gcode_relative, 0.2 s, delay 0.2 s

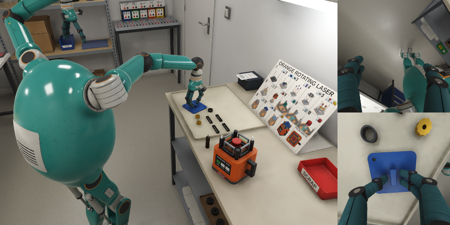R 574 -279 31, -4 1 -100, -94 33 4, 24, tips 0 -21 145, 12 20 147, -12 20 147. L 300 300 391, 0 0 -100, 0 -100 0, 126, tips 0 75 145, 12 -74 147, -12 -74 147. Base. Camera -486 -869 772, 67 49 -55, 57 -82 -3

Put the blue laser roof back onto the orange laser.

T1 G91 G1 X0.0 Y0.0 Z0.0 A0.0 B0.0 C0.0 S8.0
T1 M100 (thumb) 0.0 3.8 0.0
T1 M100 (index) 0.0 -4.2 0.1
T1 M100 (middle) 0.0 -3.6 0.0
